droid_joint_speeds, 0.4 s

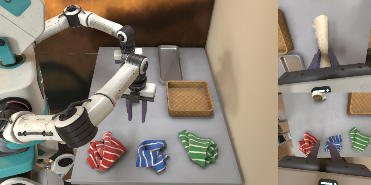R joints 129 42 -118 95 -62 88 -16, 467 -238 152, 0 -1 -100, 87 -49 0, 40. L joints 100 21 -97 77 -83 86 -52, 550 94 58, 8 -2 -100, -95 30 -8, 30. Torso joints 302. Base. Camera 249 -898 938, 24 69 -68, 95 -32 0

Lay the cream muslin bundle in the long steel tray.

[0.00, 0.00, 0.00, 0.00, 0.00, 0.00, 0.00, 0.69, 0.05, 0.17, 0.03, -0.04, -0.02, 0.01, -0.18, 0.79, 0.000, 0.000, 0.000, 0.000]
